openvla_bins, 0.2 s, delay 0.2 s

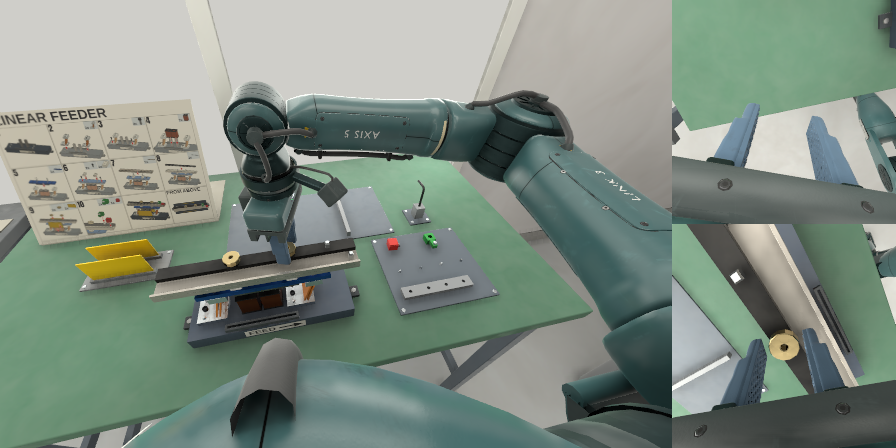R -81 37 421, 1 71 71, -10 70 -70, 35. L -463 86 275, -1 70 72, 97 18 -17, 45. Base. Head -11 45. Camera 488, 0 -71 -71

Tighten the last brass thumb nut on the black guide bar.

128 128 128 128 128 128 33 128 128 128 128 128 128 105 128 128 128 128 128
